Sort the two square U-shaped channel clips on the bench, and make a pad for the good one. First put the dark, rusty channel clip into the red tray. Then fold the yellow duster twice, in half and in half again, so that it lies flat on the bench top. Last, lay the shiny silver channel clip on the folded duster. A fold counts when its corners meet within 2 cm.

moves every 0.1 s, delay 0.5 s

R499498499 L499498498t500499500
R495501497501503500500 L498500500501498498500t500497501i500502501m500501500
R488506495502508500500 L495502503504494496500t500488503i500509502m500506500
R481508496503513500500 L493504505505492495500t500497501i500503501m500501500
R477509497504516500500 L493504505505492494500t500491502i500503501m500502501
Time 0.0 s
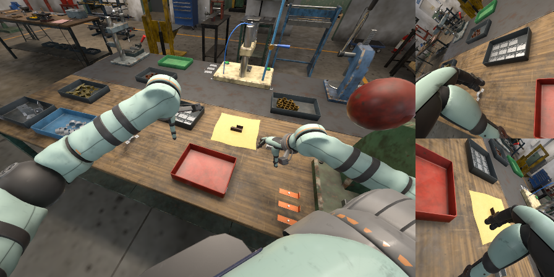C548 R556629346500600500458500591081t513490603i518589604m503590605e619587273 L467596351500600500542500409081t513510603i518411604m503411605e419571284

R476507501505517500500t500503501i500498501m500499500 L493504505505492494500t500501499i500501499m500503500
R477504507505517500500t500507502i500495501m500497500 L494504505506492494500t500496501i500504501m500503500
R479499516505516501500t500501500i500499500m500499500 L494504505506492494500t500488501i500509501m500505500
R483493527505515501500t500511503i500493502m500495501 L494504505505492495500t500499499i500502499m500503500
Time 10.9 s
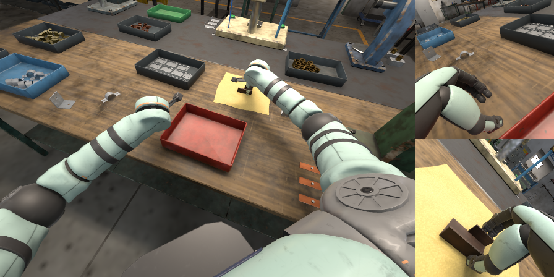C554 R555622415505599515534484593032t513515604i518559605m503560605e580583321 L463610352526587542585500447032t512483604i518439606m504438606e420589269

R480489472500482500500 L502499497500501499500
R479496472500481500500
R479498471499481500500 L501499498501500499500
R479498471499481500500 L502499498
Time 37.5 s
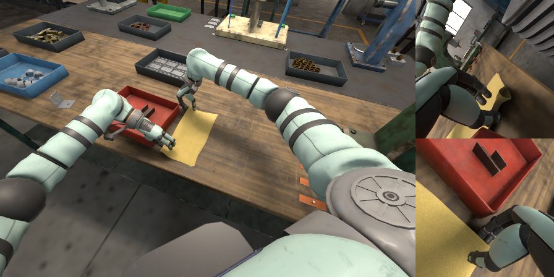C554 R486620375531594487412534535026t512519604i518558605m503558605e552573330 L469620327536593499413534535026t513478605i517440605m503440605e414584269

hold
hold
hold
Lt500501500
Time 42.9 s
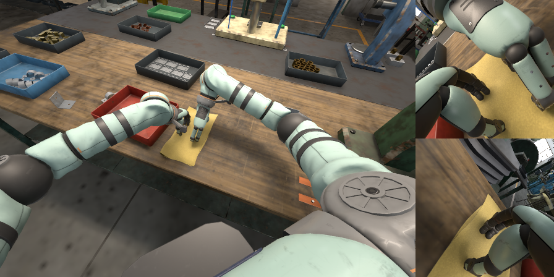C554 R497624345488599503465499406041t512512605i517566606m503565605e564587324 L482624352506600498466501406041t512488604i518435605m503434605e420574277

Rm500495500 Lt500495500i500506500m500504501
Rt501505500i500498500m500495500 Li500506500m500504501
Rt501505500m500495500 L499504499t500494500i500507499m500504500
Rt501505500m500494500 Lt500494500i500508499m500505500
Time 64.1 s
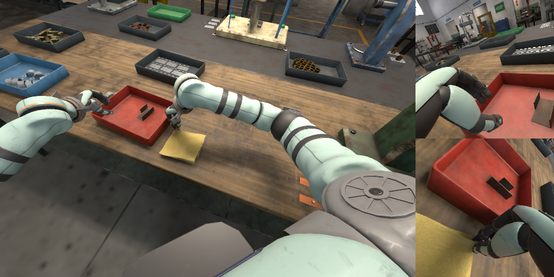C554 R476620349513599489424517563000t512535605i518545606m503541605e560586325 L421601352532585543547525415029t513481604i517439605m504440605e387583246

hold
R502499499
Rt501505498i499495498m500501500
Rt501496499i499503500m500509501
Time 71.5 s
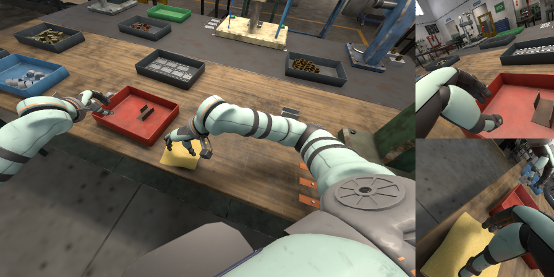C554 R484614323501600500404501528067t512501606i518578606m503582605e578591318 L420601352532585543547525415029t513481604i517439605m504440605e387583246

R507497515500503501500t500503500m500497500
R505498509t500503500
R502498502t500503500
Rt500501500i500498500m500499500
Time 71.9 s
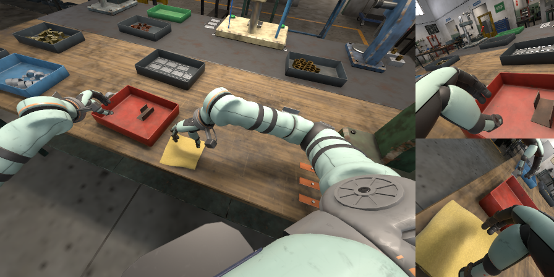C554 R488614330501600500405501532062t513501605i518575605m504575605e581588318 L420601352532585543547525415029t513481604i517439605m504440605e387583246

Rt500508500i500493500m500496500
Rt500501500i500501500m499500500
Rt500503500i500499500m500499500
R498503498t500498500i500503500m500502500
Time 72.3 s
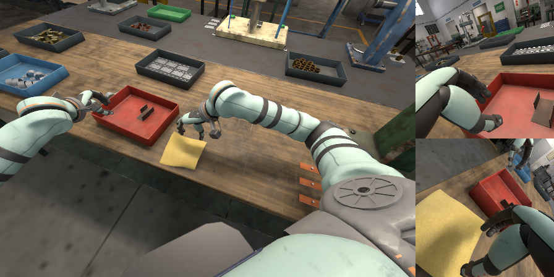C554 R490613336500600500406500534055t513505605i518572605m504572605e583587317 L420601352532585543547525415029t513481604i517439605m504440605e387583246

R495510498i500502500
R494515498
R494518498
R495517497
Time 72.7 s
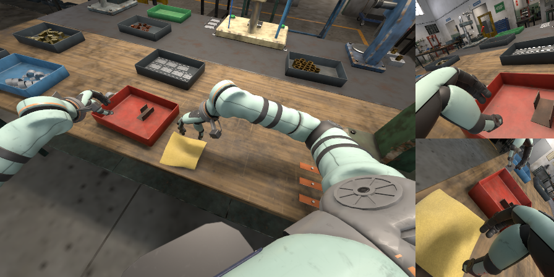C554 R490613336500600500406500534049t513509605i518569605m503570605e583587317 L420601352532585543547525415029t513481604i517439605m504440605e387583246

R497513498
R499507499
hold
hold
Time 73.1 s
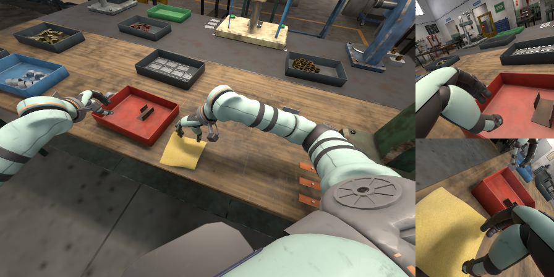C554 R488618335500600500406500534051t512508605i518571605m503572605e581591316 L420601352532585543547525415029t513481604i517439605m504440605e387583246

Rt501500499
hold
R504501503e501503498
R510501508e505500497
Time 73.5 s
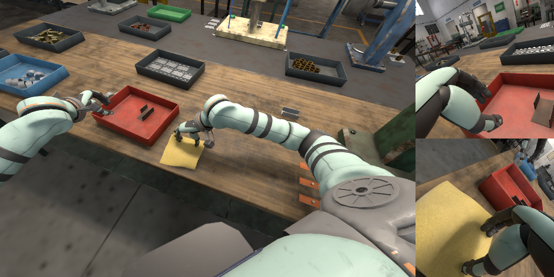C554 R487623335500600500406500534052t512507605i518571605m503571605e580594315 L420601352532585543547525415029t513481604i517439605m504440605e387583246

R516501515e510496497
R522500520e514493497
R525500523
R525500524t499500501
R525500525m500500501
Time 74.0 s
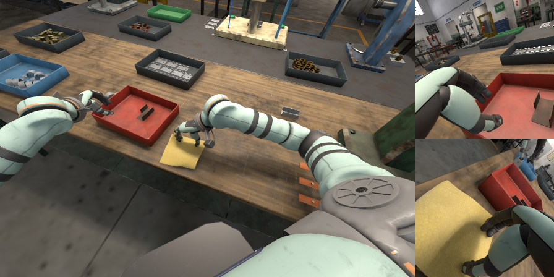C554 R488623336499600500406499534052t513507604i518572605m503572605e581594314 L420601352532585543547525415029t513481604i517439605m504440605e387583246

R525500525
R524500525
R524500526t498499500
R523500526 L497499504499498499500
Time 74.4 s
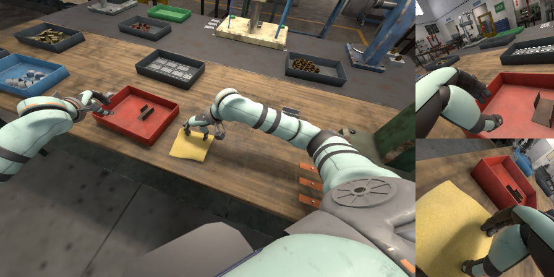C554 R497623345499600500406499534052t514507604i518572605m503572605e588590313 L420601352532585543547525415029t513481604i517439605m504440605e387583246

R523500527 L491499512498494496500
R522500527 L487499518497491494500
R521500527e496500503 L485499521497489494500
R521500528 L484499522496488493500
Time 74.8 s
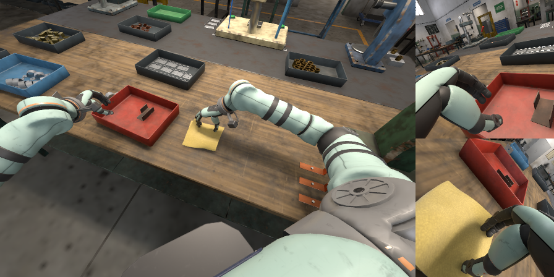C554 R507623356499600500406499534052t513507605i518572605m504572606e592586312 L420601352532585543547525415029t513481604i517439605m504440605e387583246

R521500528 L483499522496488493500
R520500528 L483500521497488494500
R519500528m500501500 L485502520497488494500
R519500528 L486506517496489493500
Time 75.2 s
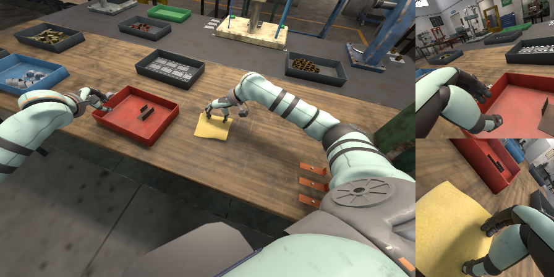C554 R516623368499600500406499534052t512507605i518572605m504572606e592585313 L416601358533584543557519420029t513481604i517439605m504440605e390582252

R520500528 L487510513496489493500
R518499526t500499499 L490513508497490495500
R516499522 L494515503498492496500
R511500515m499500500 L497512499499494497500
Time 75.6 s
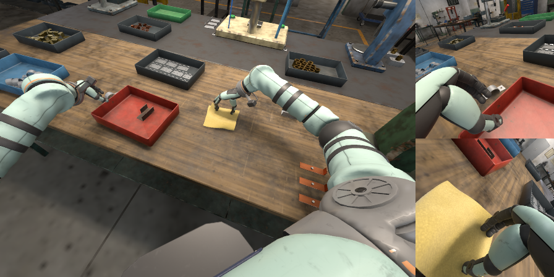C554 R525623381499600500406499534052t512507605i518572605m504572606e589583316 L409602368534583544572507431029t513481604i517439605m504440605e397578261

hold
R502499500
hold
hold
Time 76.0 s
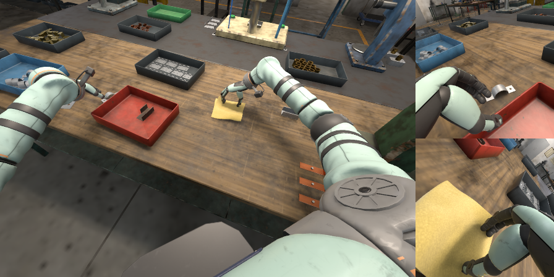C554 R533623393499600500406499534052t512507604i518572605m504572605e583581320 L404607373535582545581496442029t513481604i517439605m504440605e402578265

R502493499500500499500t500500501 L502503502
R504486499 L504508504i500499500
R504482500 L504510505i500501500
R505481500m501500500 L504509504
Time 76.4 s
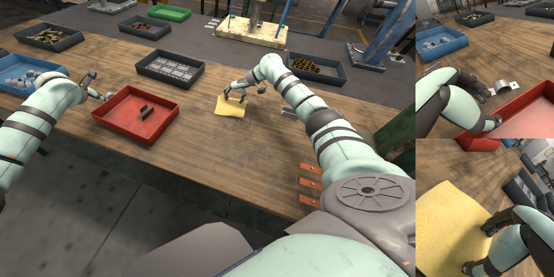C554 R535623395499600500406499534052t512507604i518572605m503572605e582580321 L403610373535582545584494445029t513481604i517439605m504440605e402578265

R505481499 L504509504t500496500i500502500m500501500
R503483499 L504508503t500499500i500501500
R502489499 L502505501
L501501499t500502500
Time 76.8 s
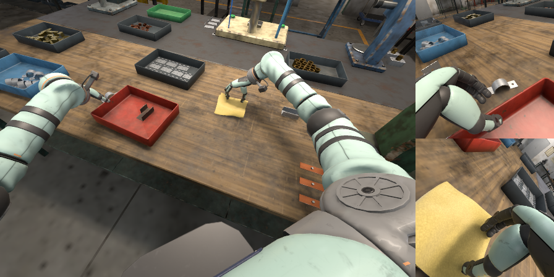C554 R536620395500600500406500534053t512506605i518572605m503572605e583578321 L404613374535582545584494445029t513481604i517439605m504440605e405579267

hold
R499498498 Lt500498500i500502500m500503500
Lt500495500i500504500m500505500
Lm500505500
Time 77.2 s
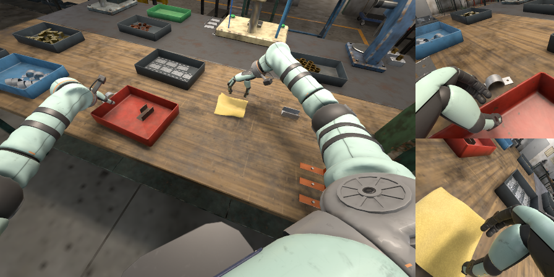C554 R538613396500600500406500534053t512507605i518572605m504572605e584575322 L406617377535582545583494445026t513480604i517441605m504441605e408579269

Lt500496500i500504500m500505500
Lt500496500i500504500m500505500
Li500504500m500505500
Lt500496500i500504500m500505500
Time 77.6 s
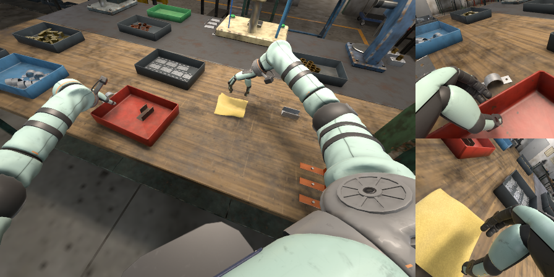C554 R538613396500600500406500534053t512507605i518572605m504572605e584575322 L406617377535582545584495445023t513479604i517443605m504443605e408579269

Lt500496500i500504500m500505500
Lt500496500i500504500m500505500
Lt500496500i500504500m500500499
L500498498t500496500i500505500m500500499
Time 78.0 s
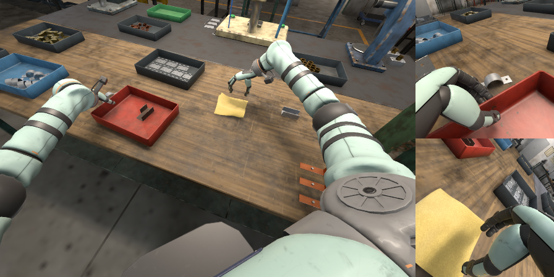C554 R538613396500600500406500534053t512507605i518572605m504572605e584575322 L406617377535582545584495445013t513474604i517447605m504449605e408579269

Lt500496500i500499500
Lt500496500i500499500
Lt500499500i500503499
Lt500496498i500507498m500502499
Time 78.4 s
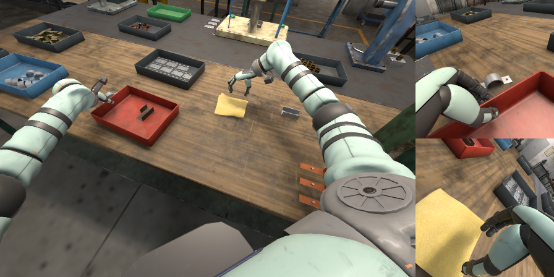C554 R538613396500600500406500534053t512507605i518572605m504572605e584575322 L406617377535582545584495445005t513469604i517452605m504453606e409579269

Lt501491497i500510497m500504499
Lt501489495i499510496m500504498
hold
Lt501489496
hold
Lm500503499
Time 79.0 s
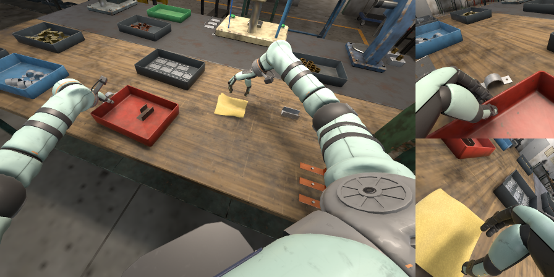C554 R538613396500600500406500534053t512507605i518572605m504572605e584575322 L406617377535582545584494445000t513466604i518453605m504454605e409579269

hold
hold
R500497498
R499497497
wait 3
R506495497501505499500 L510498494
R513492495501511497500 L519498491
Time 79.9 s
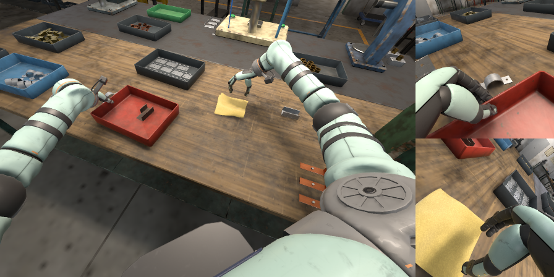C554 R538613396500600500406500534053t512507605i518572605m504572605e584575321 L406617377535582545584495445000t513466604i517453605m503454605e409579269

R518490493501515496500 L525498489e498507496
R520491493501517496500 L527498488e499507496
R520491494501517496500 L527498488
R520491494501517496500 L527498489
R519492493501517495500 L526498489
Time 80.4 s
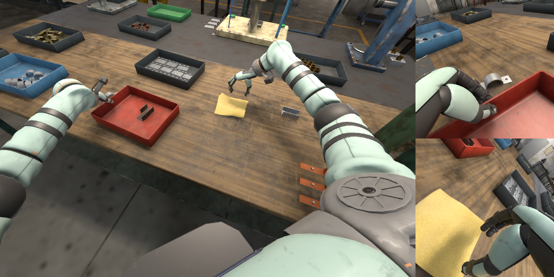C554 R540612395502600501408501539053t512507605i518572605m504572605e589575319 L409617376535582546584495446000t513465604i517453605m503453605e408581267

R519491493501517495500 L526498488
R520492493501517496500 L527498488
R520493494501517496500 L527498489
R520493494501517495500 L527498489
